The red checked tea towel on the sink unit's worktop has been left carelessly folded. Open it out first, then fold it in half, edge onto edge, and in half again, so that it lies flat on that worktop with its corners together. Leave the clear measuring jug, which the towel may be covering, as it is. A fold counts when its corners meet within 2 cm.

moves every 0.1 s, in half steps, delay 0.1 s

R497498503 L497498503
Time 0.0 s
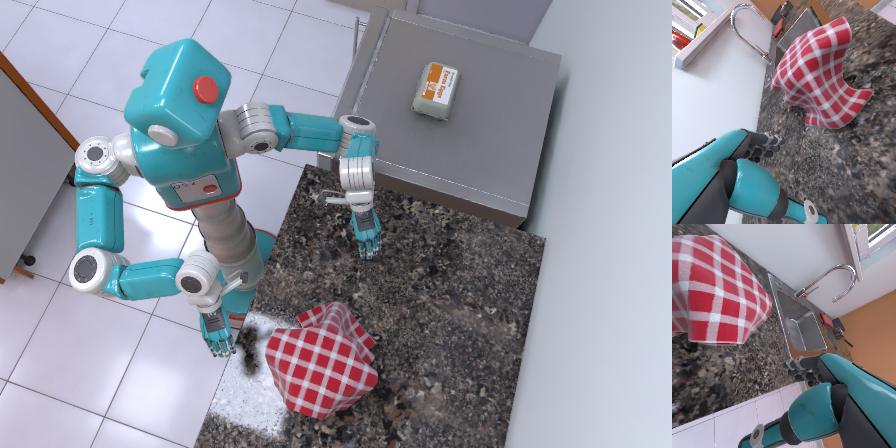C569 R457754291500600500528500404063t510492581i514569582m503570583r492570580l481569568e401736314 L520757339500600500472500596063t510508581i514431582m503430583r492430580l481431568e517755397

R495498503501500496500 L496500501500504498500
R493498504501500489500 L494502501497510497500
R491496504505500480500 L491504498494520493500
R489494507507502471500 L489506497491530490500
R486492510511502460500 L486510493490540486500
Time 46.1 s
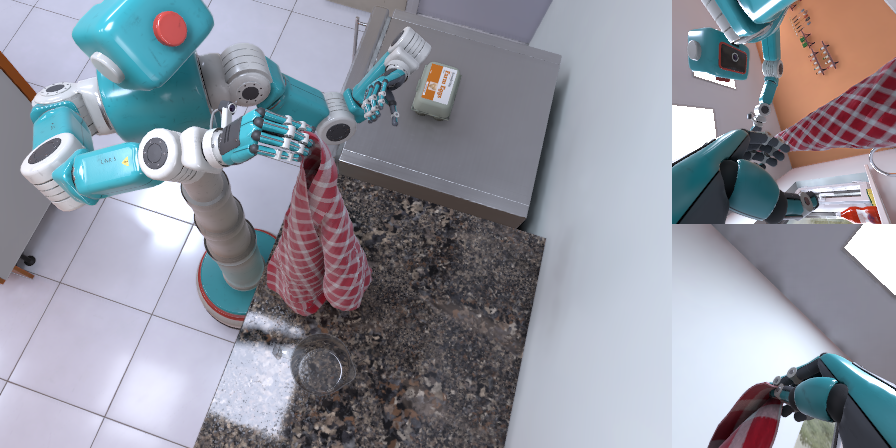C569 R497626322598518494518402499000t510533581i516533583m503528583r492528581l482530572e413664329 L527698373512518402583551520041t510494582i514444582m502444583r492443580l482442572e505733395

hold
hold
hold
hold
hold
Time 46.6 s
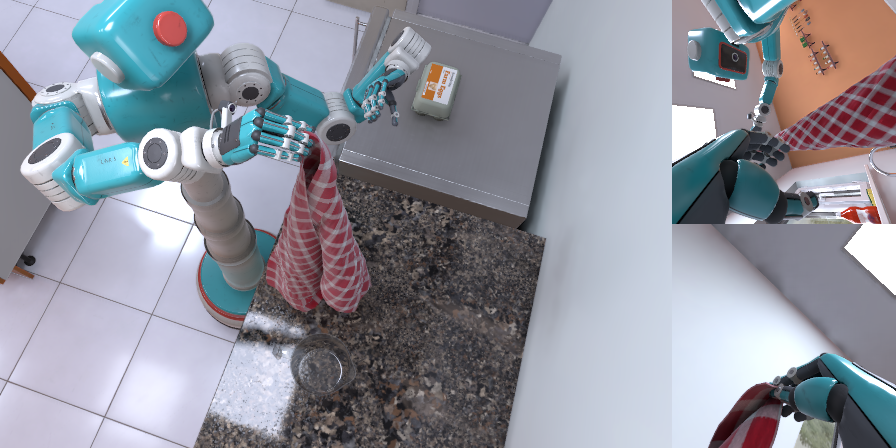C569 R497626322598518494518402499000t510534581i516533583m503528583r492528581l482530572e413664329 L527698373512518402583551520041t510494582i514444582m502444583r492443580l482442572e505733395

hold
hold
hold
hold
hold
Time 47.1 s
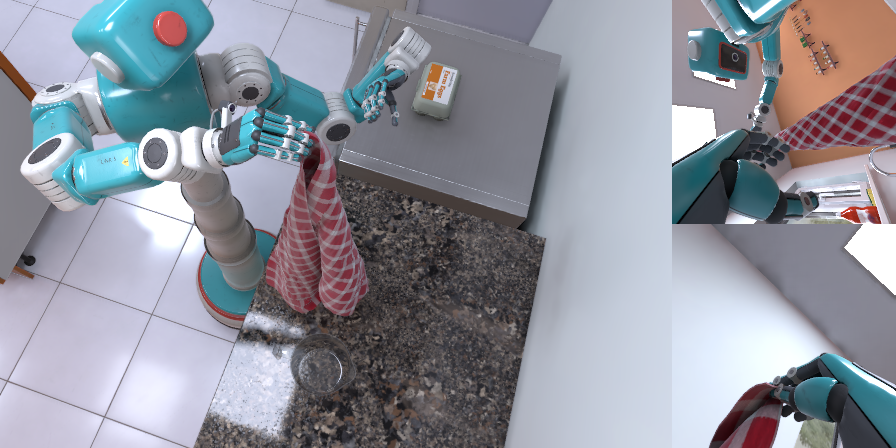C569 R497626322598518494518402499000t510534581i516533583m503528583r492528581l482530572e413664329 L527698373512518402583551520041t510494582i514444582m502444583r492443580l482442572e505733395

hold
hold
hold
hold
hold
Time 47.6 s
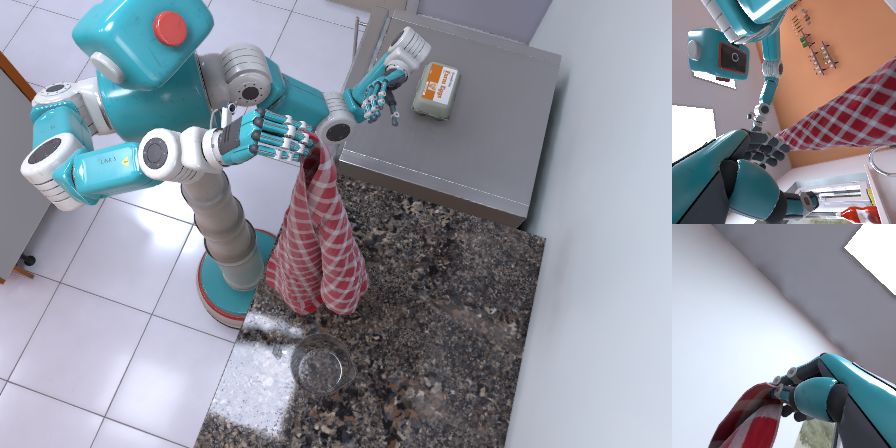C569 R497626322598518494518402499000t510534581i516533583m503528583r492528581l482530572e413664329 L527698373512518402583551520041t510494582i514444582m502444583r492443580l482442572e505733395

hold
hold
hold
hold
hold
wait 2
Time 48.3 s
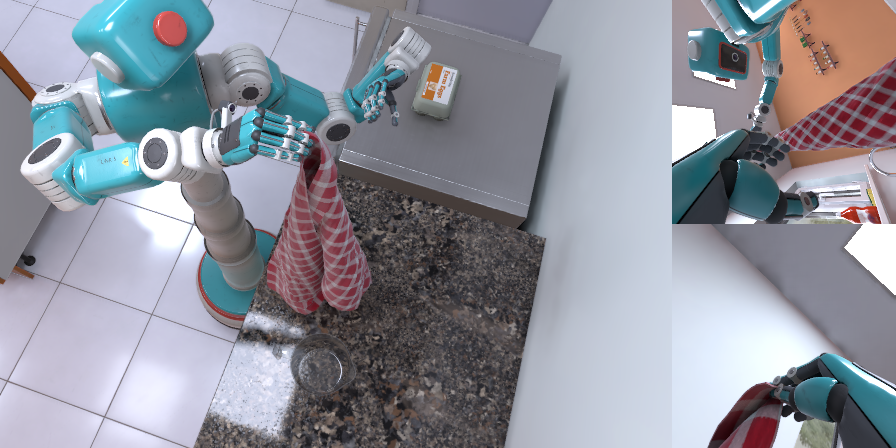C569 R497626322598518494518402499000t510534581i516533583m503528583r492528581l482530572e413664329 L527698373512518402583551520041t510494582i514444582m502444583r492443580l482442572e505733395

hold
hold
hold
R495500503505500497500
R492498503513500494500
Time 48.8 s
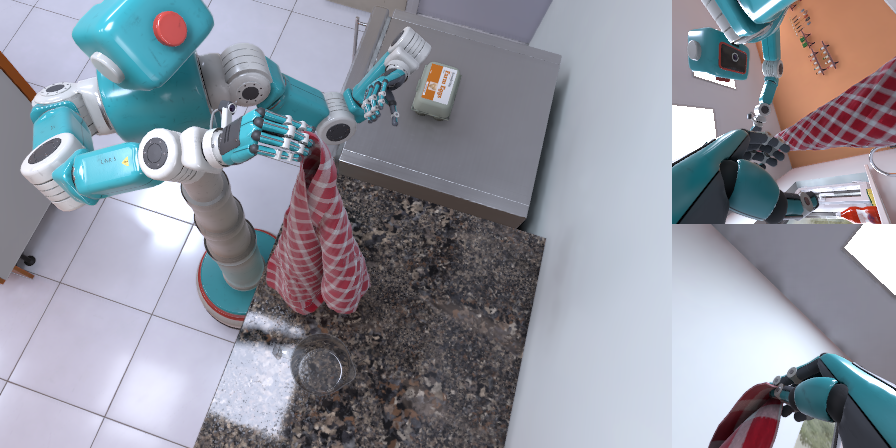C569 R497626322598517494517402498000t510534581i516533583m503528583r492528581l482530572e413664329 L527698373512518402583551520041t510494582i514444582m502444583r492443580l482442572e505733395

R489494502523502488500
R487492501534506483500e528548488
R486490500546508479500e529546494
R483488499552508474500e531536500
R481488500556508472500e529526505
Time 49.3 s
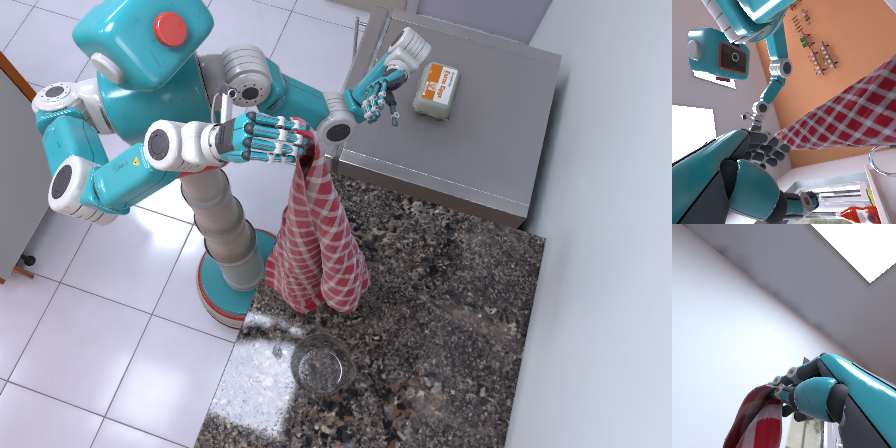C569 R495623321600504493501406465000t510534581i516533583m503528583r492528581l482530572e419675327 L527698373512518402583551520041t510494582i514444582m502444583r492443580l482442572e505733395

R481488500556508472500e521508511
R483488499555508471500e516494514
R484490501555508471500e512482516
R484492501557506471500e509474518
R484492501557506471500e508468524
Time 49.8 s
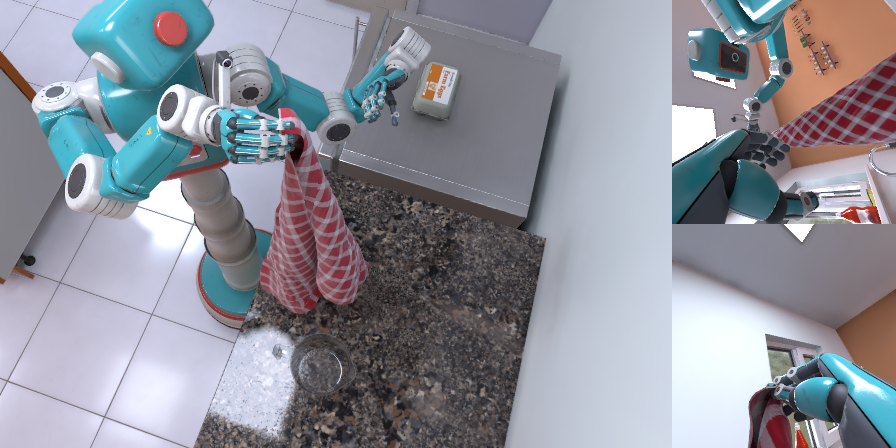C569 R491620320597484483477438425000t510534581i516533583m503528583r492528581l482530572e423673329 L527698373512518402583551520041t510494582i514444582m502444583r492443580l482442572e505733395

R484492501555506471500e508464528
R484494501553506472500e507464531
R484494501548506475500e505466530
R487494501540504477500e506470529
R489496502530504484500e505478523
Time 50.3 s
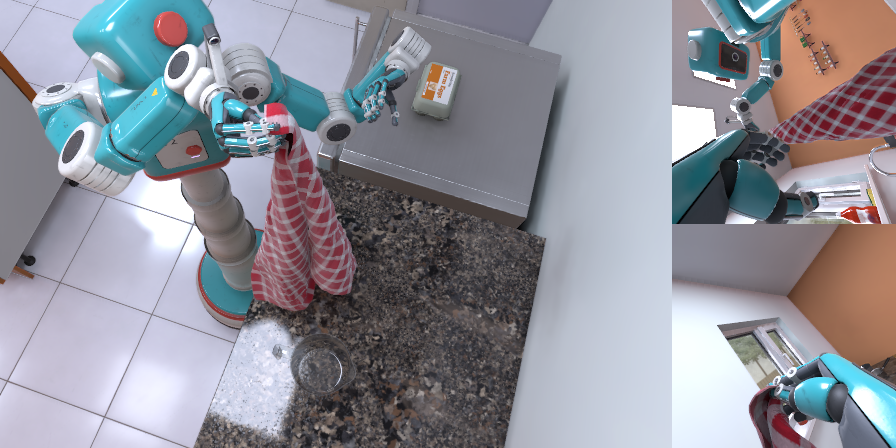C569 R488619320591472469463483409000t510534581i516533583m503529583r492528581l482530572e423664336 L527698373512518402583551520041t510494582i514444582m502444583r492443580l482442572e505733395

R492498503520502490500e506486517
Re504494510
R494500501503500498500
hold
hold
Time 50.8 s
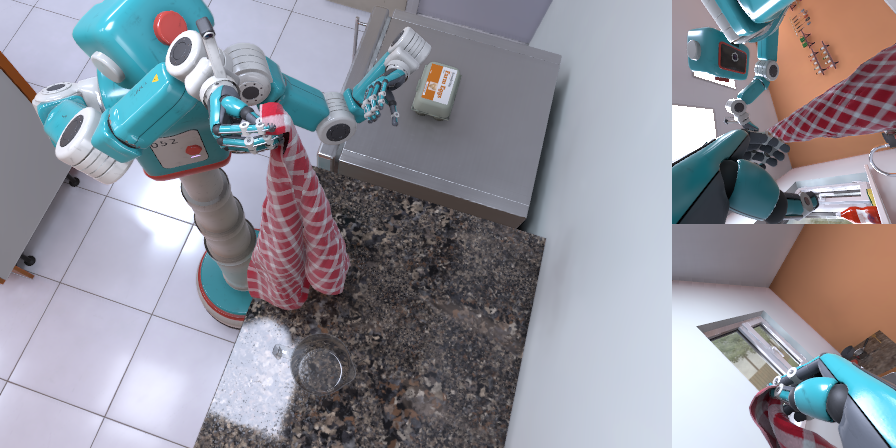C569 R488619319589471465462493408000t510534581i516533583m503529583r492529581l482530572e423662338 L527698373512518402583551520041t510494582i514444582m502444583r492443580l482442572e505733395

R495498503
hold
hold
hold
hold
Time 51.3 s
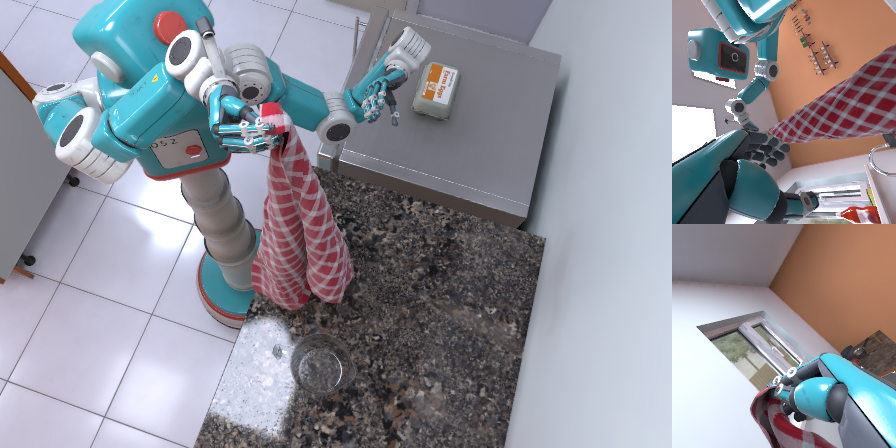C569 R488618319589471465462493408000t510534581i516533583m503529583r492529581l482530572e424662338 L527698373512518402583551520041t510494582i514444582m502444583r492443580l482442572e505733395

hold
hold
hold
hold
hold
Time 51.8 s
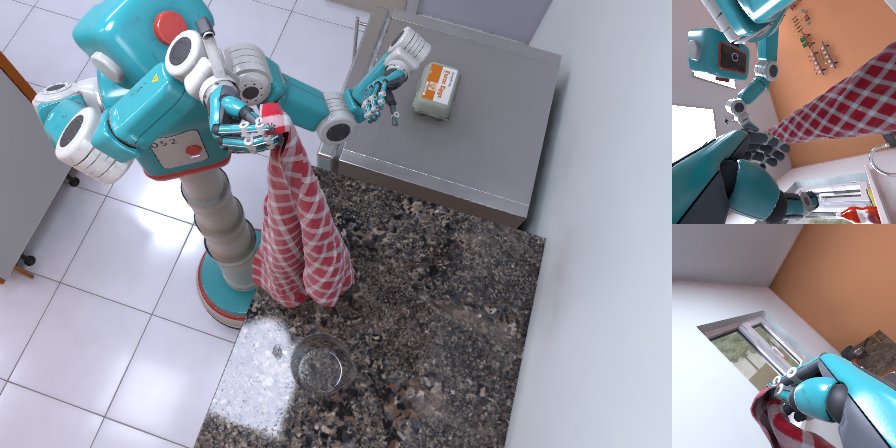C569 R488618319589471465462493408000t510534581i516533583m503529583r492529581l482530572e424662338 L527698373512518402583551520041t510494582i514444582m502444583r492443580l482442572e505733395

hold
hold
hold
hold
R495494503e513506501 L495492503
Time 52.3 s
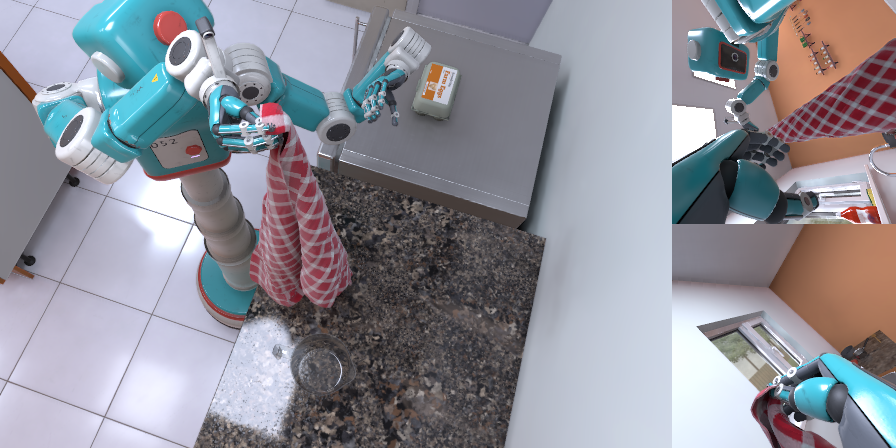C569 R488618319589471465462493408000t510534581i516533583m503529583r492529581l482530572e424662338 L527698373512518402583551520041t510494582i514444582m502444583r492443580l482442572e505733395

R496480505e527510502 L495480503e502480496
R496464505e536502506 L497464502e502464496
R496450500e528482511 L497450502e505452497
R496444500e515460512 L497444502e506448499
R494448501e505454508 L495448503e503450498
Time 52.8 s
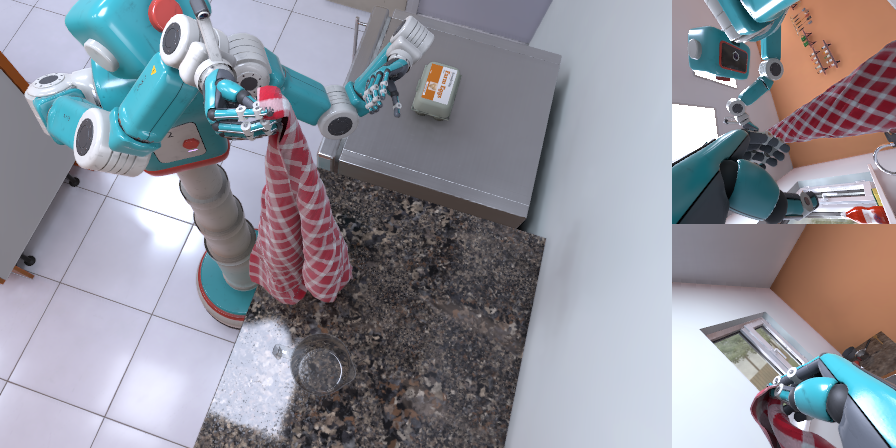C569 R488608319589471465462493408000t510534581i516533583m503529583r492529581l482530572e429659339 L527688373512518402583551520041t510494582i514444582m502444583r492443580l482442572e506724394

R492454503e502456503 L494452501e502454499
R494464501e502462499 L496462500e498458497
R497478502e501474494 L496478500e495470496
R497492502e503490498 L497492502e496486498
Le500498500
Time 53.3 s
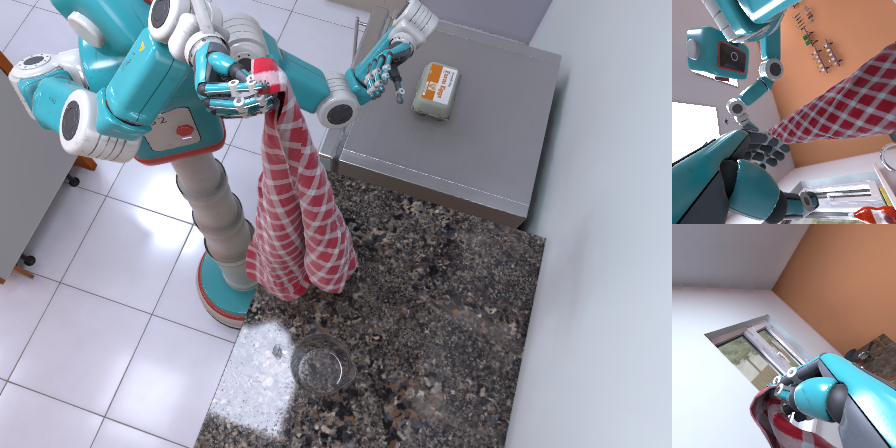C569 R488601319589471465462493408000t510534581i516533583m503529583r492529581l482530572e429651338 L527681373512518402583551520041t510494582i514444582m502444583r492443580l482442572e505715394

hold
hold
hold
hold
hold
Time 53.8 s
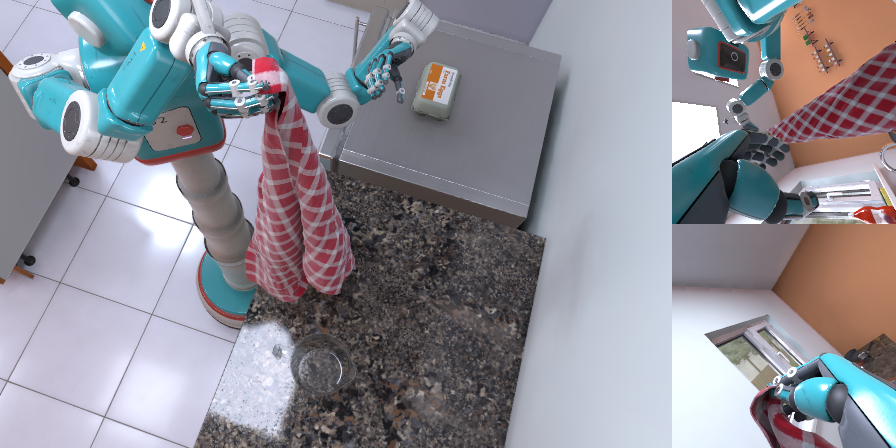C569 R488601319589471465462493408000t510534581i516533583m503529583r492529581l482530572e429651339 L527681373512518402583551520041t510494582i514444582m502444583r492443580l482442572e505715394

hold
hold
hold
hold
hold
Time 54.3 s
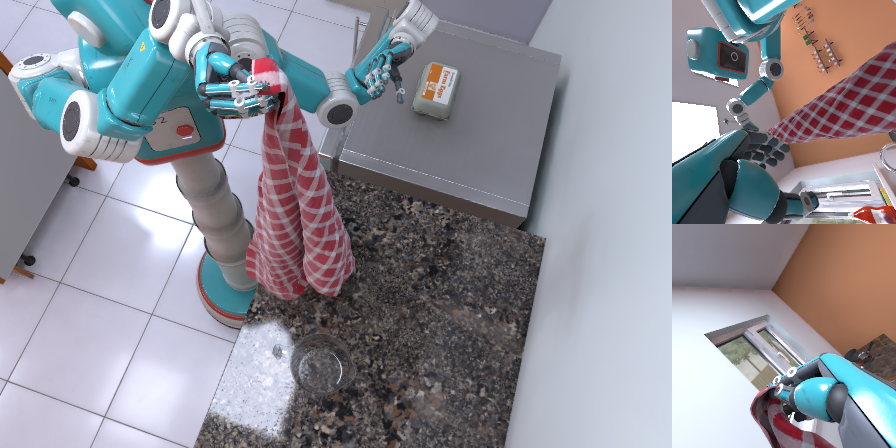C569 R488601319589471465462493408000t510534581i516533583m503529583r492529581l482530572e429651339 L527681373512518402583551520041t510494582i514444582m502444583r492443580l482442572e505715394

hold
hold
hold
hold
hold
R492502503497504507500
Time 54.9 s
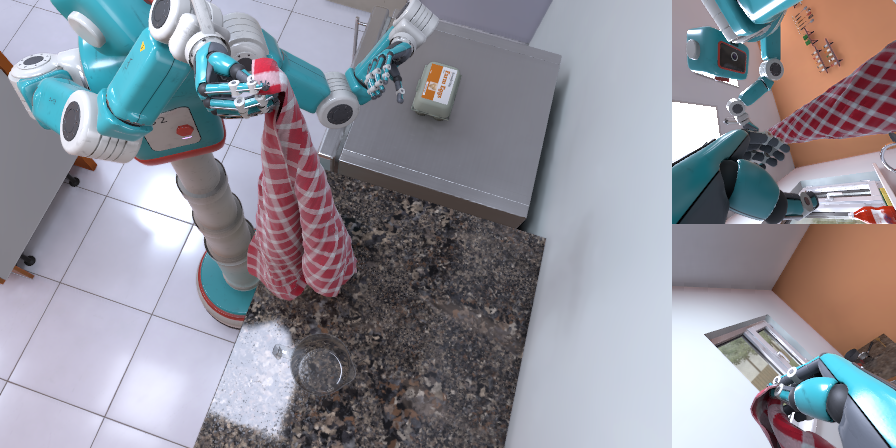C569 R488601319589471465462493408000t510534581i516533583m503529583r492529581l482530572e429651339 L527681373512518402583551520041t510494582i514444582m502444583r492443580l482442572e505715394

R491504501494508513500e493490500
R488504500489516524500e484480501
R486506500485522533500e479474504
R485510498482526542500e476468508
R485514498479530549500e474464511
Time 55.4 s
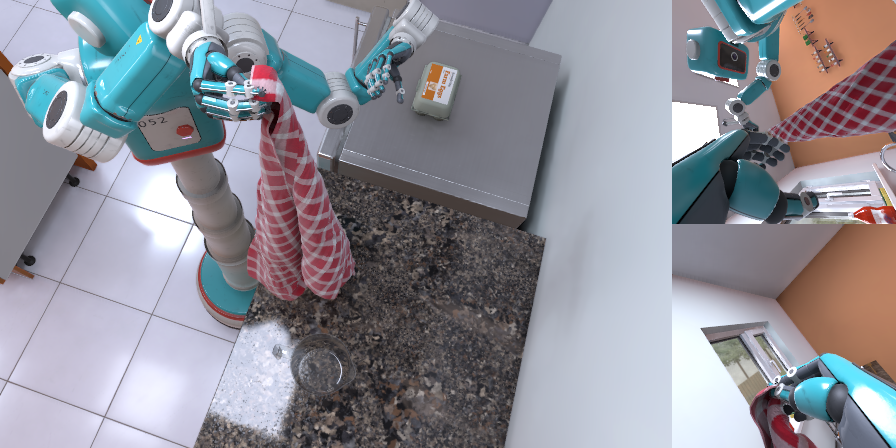C569 R486603319589485456454476415000t510534581i516533583m503529583r492529581l482530572e426647338 L527681373512518402583551520041t510494582i514444582m502444583r492443580l482442572e505715394

R483514496476534553500e476462518 L497498502
R483514496476534553500m502489492e482464523
R483514496478534552500e485468528
R485514498476532553500e490470532
R486514497476534553500e496478531
